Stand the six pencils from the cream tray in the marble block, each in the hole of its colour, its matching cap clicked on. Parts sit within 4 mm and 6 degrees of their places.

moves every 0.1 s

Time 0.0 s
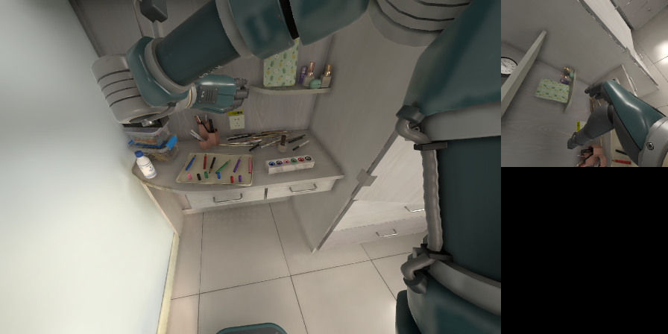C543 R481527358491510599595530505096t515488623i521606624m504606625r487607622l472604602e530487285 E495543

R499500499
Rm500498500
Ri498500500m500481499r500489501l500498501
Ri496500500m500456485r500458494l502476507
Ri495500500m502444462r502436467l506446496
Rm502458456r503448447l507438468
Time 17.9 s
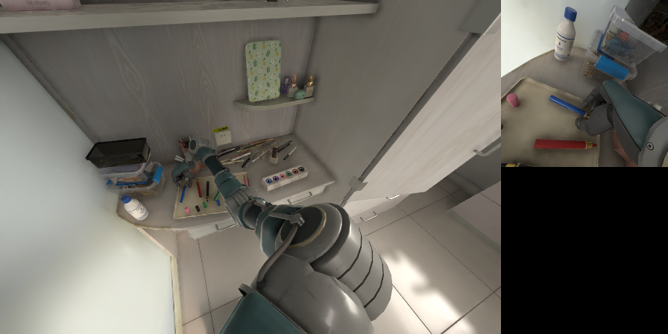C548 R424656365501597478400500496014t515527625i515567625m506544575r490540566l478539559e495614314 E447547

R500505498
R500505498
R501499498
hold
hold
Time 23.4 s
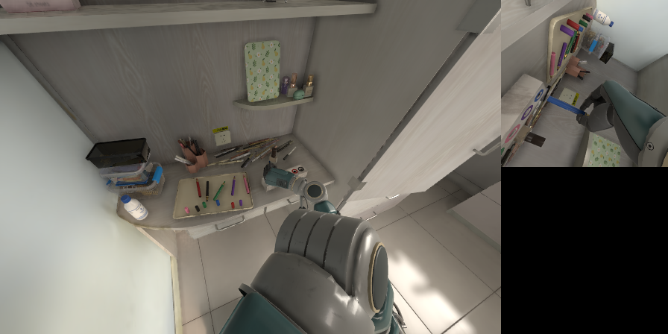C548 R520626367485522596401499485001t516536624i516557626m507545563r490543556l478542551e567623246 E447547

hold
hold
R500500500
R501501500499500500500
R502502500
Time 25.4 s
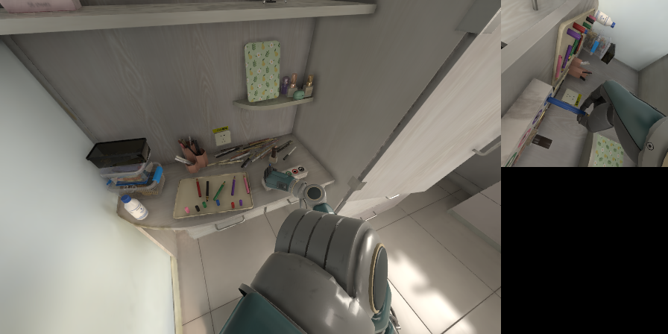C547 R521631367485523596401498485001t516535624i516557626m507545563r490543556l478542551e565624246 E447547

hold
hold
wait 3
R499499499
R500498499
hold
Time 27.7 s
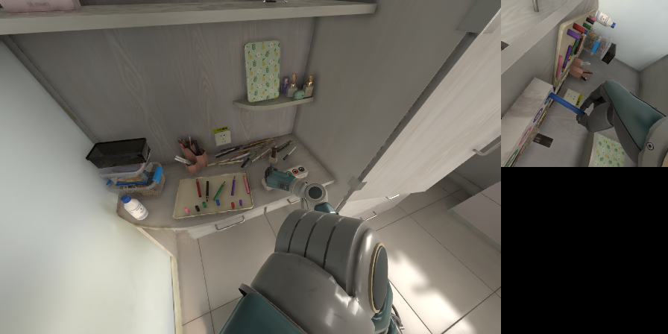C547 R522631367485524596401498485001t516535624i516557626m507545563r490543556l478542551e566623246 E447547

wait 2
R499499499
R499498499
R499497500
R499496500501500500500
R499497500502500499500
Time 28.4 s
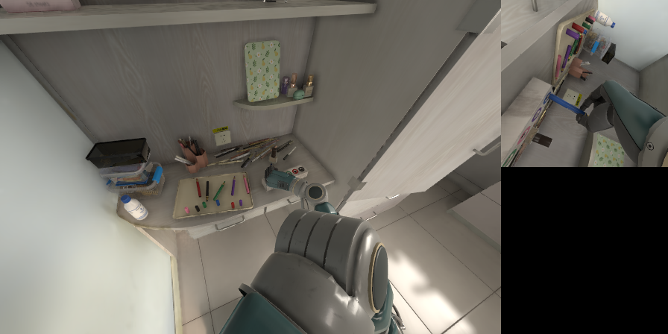C548 R522630367485524596401498485001t517535624i516557626m507545563r490543556l478542551e566623246 E447547

R499499499503500498500
R499500500504500497500
R499500500505500496500
R499500499506500496500
R498501499505500497500
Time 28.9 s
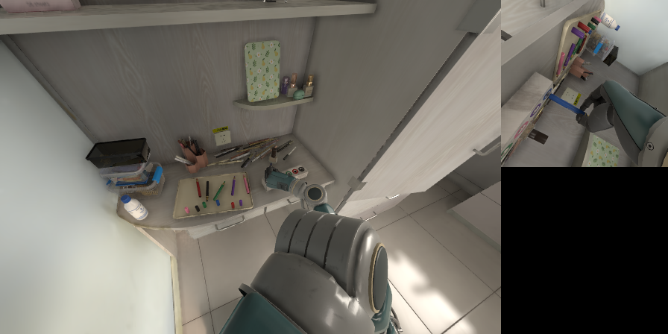C548 R522630367486518597401504485001t517535624i516557626m507545563r490543556l478542551e564624245 E447547

hold
R499502500501500499500
R500503500
R499503499
R499502499
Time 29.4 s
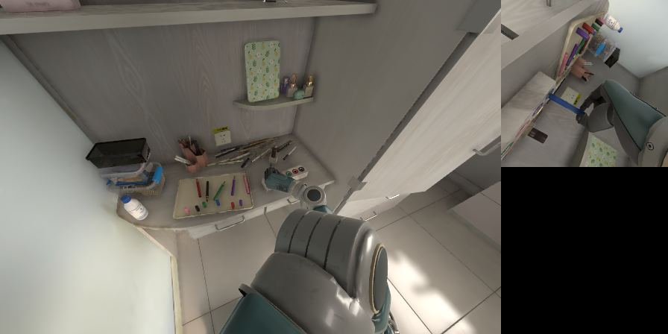C548 R522631367486515598401507485001t517535624i516557626m507545563r490543556l478542551e563625244 E447547

R499502499
R499503500
R499504500t500510497i502488495
R499500500
hold
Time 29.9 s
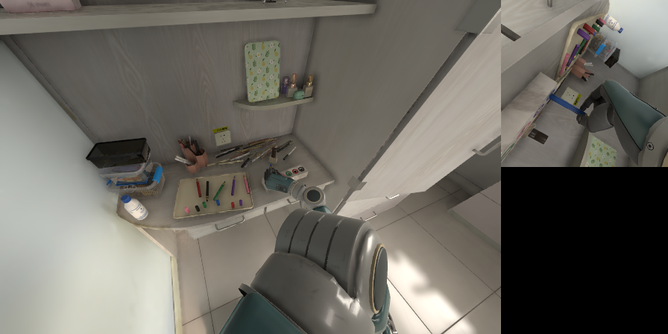C547 R522631367486514598401507485001t516535624i516556625m507545563r490543556l478542551e562625245 E447547

hold
hold
R499500499
hold
hold
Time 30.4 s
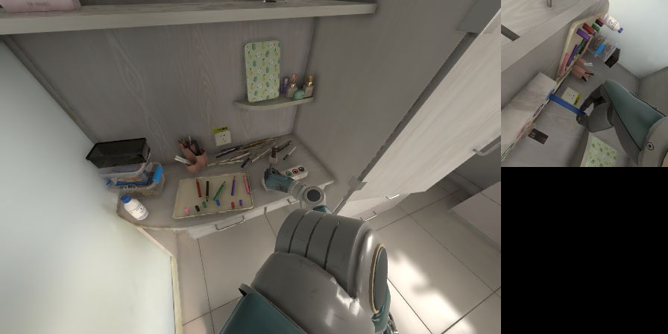C547 R522631367486515598401507485001t516535624i516556625m507545563r490543556l478542551e563625244 E447547

hold
R499499499
R499498499
R499497500
R499496500
R499497500500500501500t501511497i501490497
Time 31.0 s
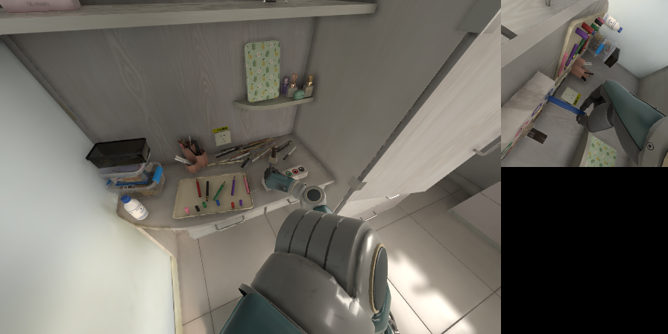C548 R522630367486515598401507485001t516535624i517556625m507545563r490543556l478542551e563625244 E447547

R499498499500500502500
R499499500500500502500
R499500500500500502500
hold
R499502499
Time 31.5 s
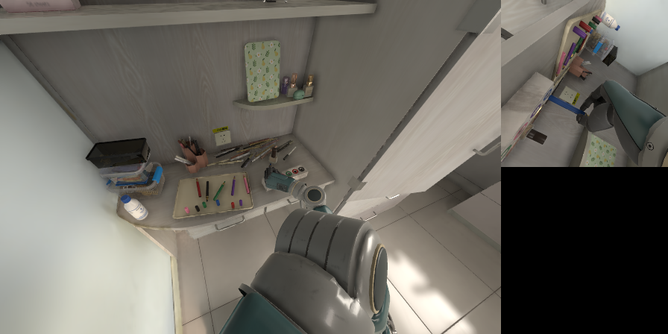C548 R522630367486515598401504485001t516535624i516557625m507545562r490543556l478542551e562625244 E447547

R500502499
R499503499
R499503500
R499503500
R500503499
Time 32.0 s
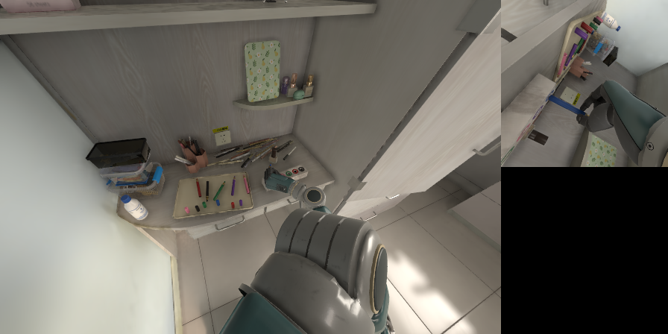C547 R522631367486514598401504485001t515535624i516557625m507545562r490543556l478542551e561626244 E447547

R500504499
R499499500
hold
hold
hold
hold
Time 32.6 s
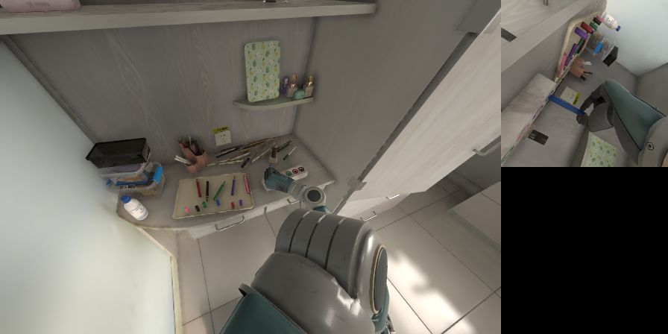C548 R522631367486515598401504485001t515535624i516557626m507545562r490543556l478542551e562625244 E447547

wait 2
R500499499
hold
R499498499
R499497500
R499497500498500501500
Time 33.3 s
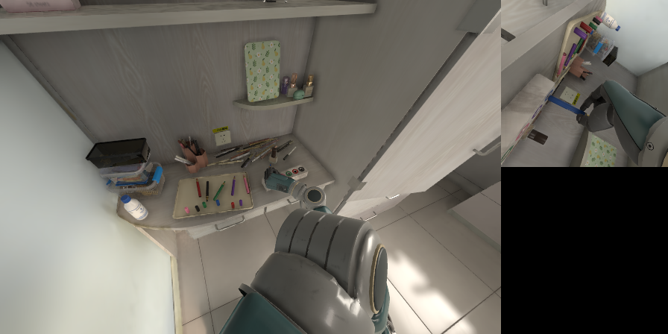C548 R522631367486515598401504485001t516535624i516557625m507545562r490543556l478542551e562625244 E447547

R500498499497500501500
R500499499497500501500
hold
R499501500
R499502499
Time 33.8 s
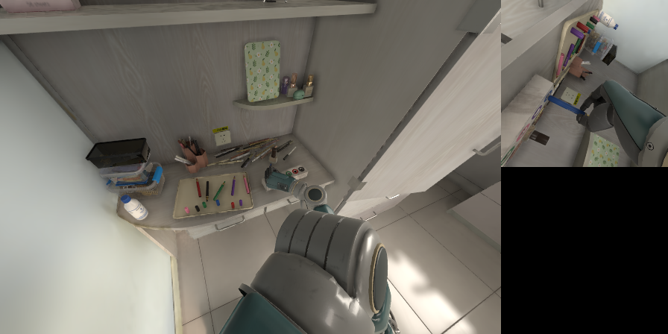C548 R522631367485518597401501485001t516535624i516557625m507545562r490543556l478542551e563625245 E447547

R499502499
R499502499
R499503500
R499504500
R499500500t503510497i502489496
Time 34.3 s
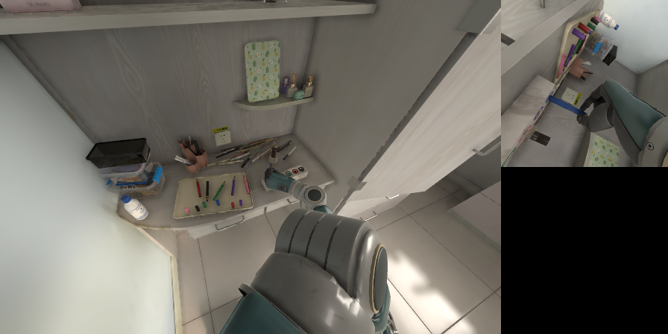C547 R522632367485518597401501485001t515535624i516557626m507545562r490543556l478542551e563625245 E447547

hold
hold
hold
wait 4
R499499499
hold
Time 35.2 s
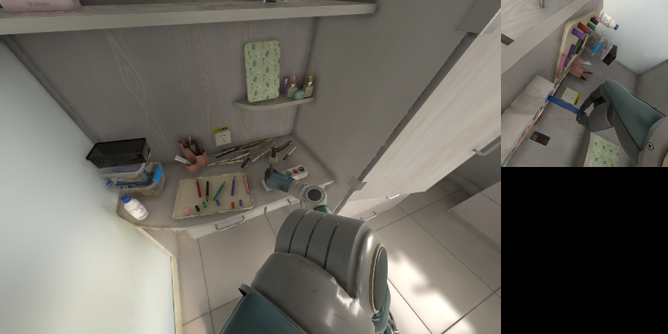C548 R522631367485518597401502485001t516535625i516556625m507545562r490543556l478542551e563625245 E447547

R499499499
R499499498
hold
R499499498
hold
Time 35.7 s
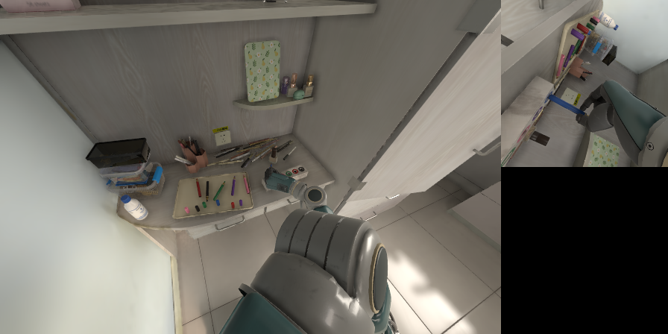C548 R522631366485518597401502485001t517535625i516556625m507545562r490543556l478542551e563625244 E447547

R499500499
R499501499
R499502499
R499503500
R500503500
R499500500
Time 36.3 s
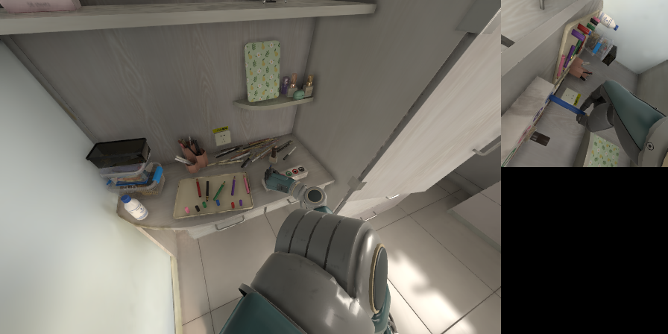C547 R522631366485518597401501485001t516535624i516556625m507545562r490543556l478542551e563625244 E447547

hold
R499500500
hold
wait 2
R500499499
R500498500
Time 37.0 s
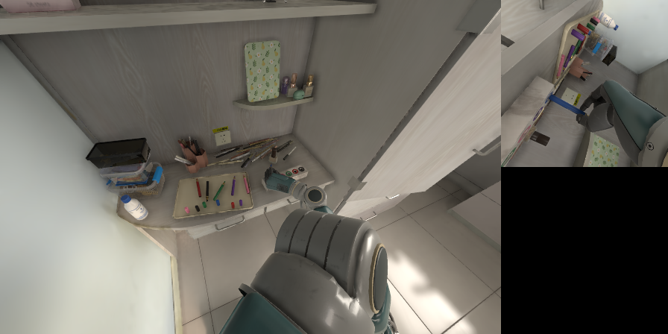C547 R522631366485518597401502485001t516535625i516556625m507545562r490543556l478542551e563625244 E447547

R500498500
R501499500
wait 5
R499499500
hold
hold
R499500500
hold
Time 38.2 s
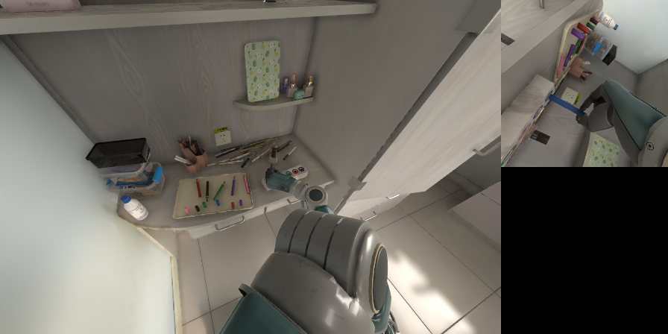C548 R523631366485518597401502485001t517535625i516556625m507545562r490543556l478542551e563624244 E447547

R499501500
R499502500
R499503499
R499504499
R499500500
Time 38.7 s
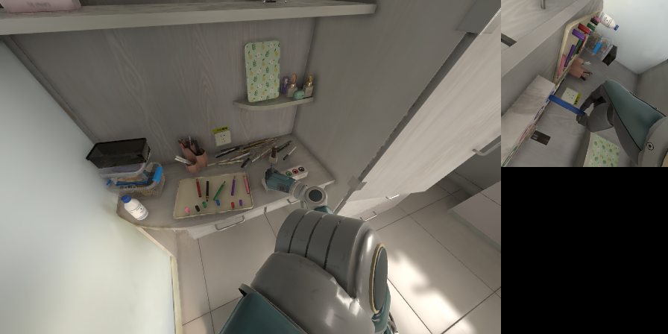C547 R522632367485518597401501485001t516535624i516557625m507545562r490543556l478542551e563625244 E447547

hold
R500499500
hold
hold
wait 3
R499499499
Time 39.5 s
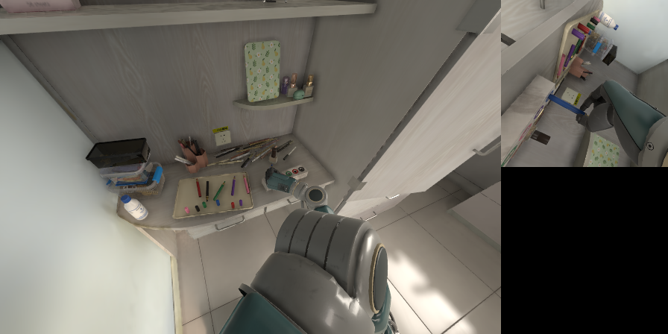C548 R523631366485518597401502485001t516535625i516556625m507545562r490543556l478542551e563625244 E447547

R499498500499500500500
hold
R499499500499500499500t500510497
R499499499498500498500
R499499499498500498500
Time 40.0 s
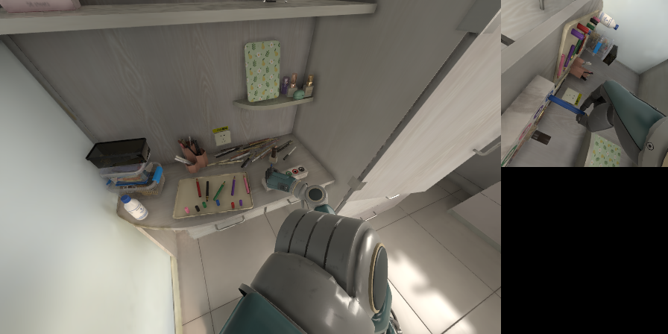C548 R523631367486520597401502485001t516535625i516556625m507545562r490543556l478542551e565624245 E447547

R499499499498500498500
R499499500498500499500e509495504
R499499500498500499500e512493505
Re512493504
Re510494503
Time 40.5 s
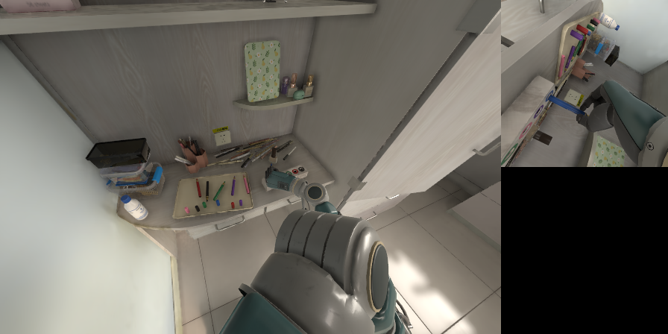C548 R523631367486524596401504485001t516535625i516556625m507545562r490543556l478542551e569621246 E447547

R499500499
R499501499
R499502499
R499503500
R499503500
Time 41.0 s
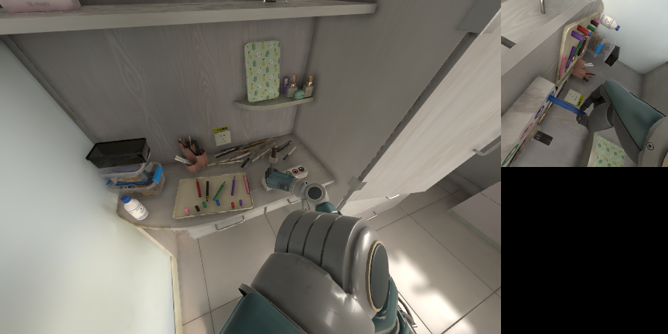C548 R523631367486523596401504485001t516535624i516556625m507545562r490543556l478542551e570620246 E447547

R499504499
R499500500
R500499500
hold
hold
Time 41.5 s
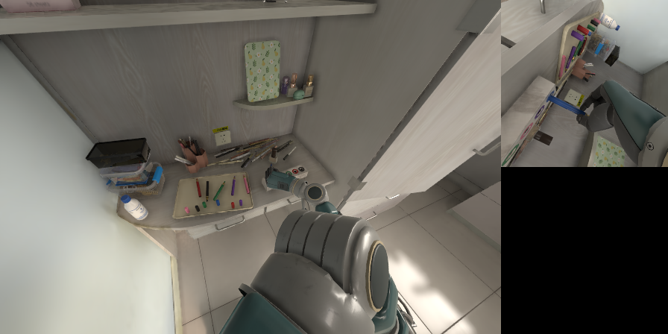C548 R523631367486524596401504485001t515535624i516557625m507545562r490543556l478542551e571620246 E447547

hold
hold
R498499499e505497502
Rt503510497e509494503
R497498500
R497499500e509494505
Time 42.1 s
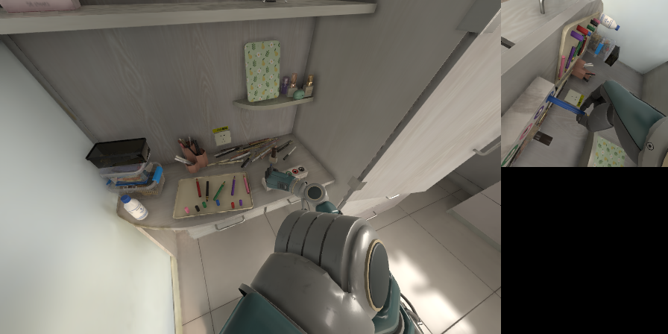C548 R522631367486524596401504485001t516535625i516556625m507545562r490543556l478542551e573619247 E447547

R497499500e507495504
Re503497503
hold
hold
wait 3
Rt500510497
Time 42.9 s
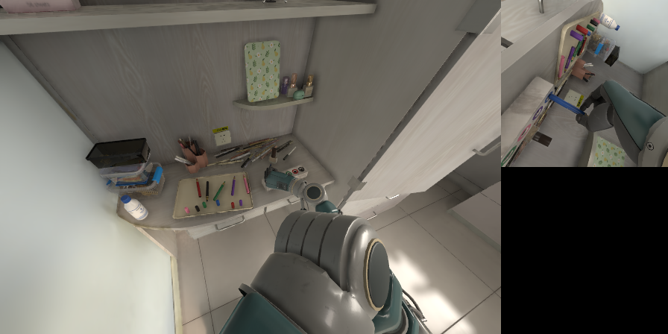C548 R522631367486524596401504485001t517535625i516556625m507545562r490543556l478542551e575617247 E447547

R500500500
hold
R500499501
hold
hold
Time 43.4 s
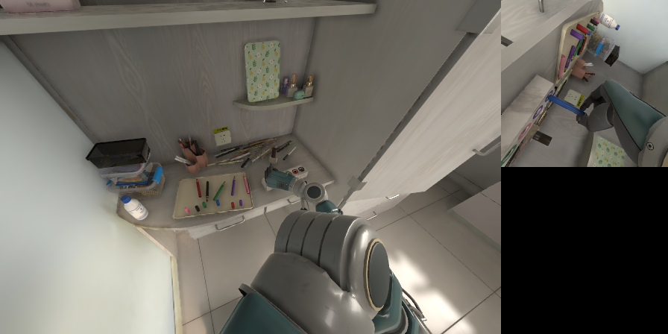C548 R522631367486524596401504485001t516535625i516556625m507545562r490543556l478542551e575617248 E447547

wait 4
R500501500
hold
R499501499
R499502499
hold
